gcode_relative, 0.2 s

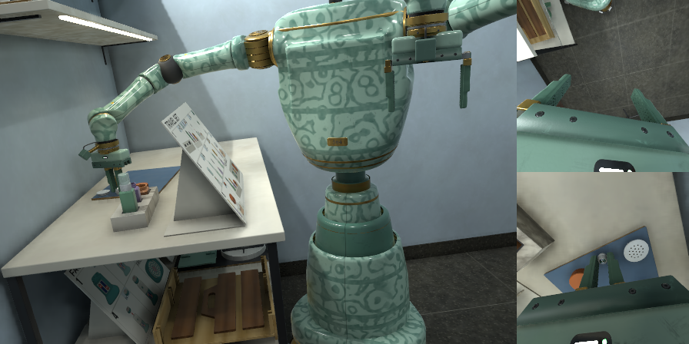R 373 -654 29, -1 0 -100, 12 -99 0, 17. L 467 245 256, 0 0 -100, 0 100 0, 110. Base. Camera 1255 268 369, -87 -42 -28, -40 91 -11

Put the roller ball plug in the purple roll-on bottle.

T1 G91 G1 X1.7 Y1.7 Z25.4 A0.0 B0.0 C0.0 S0.1
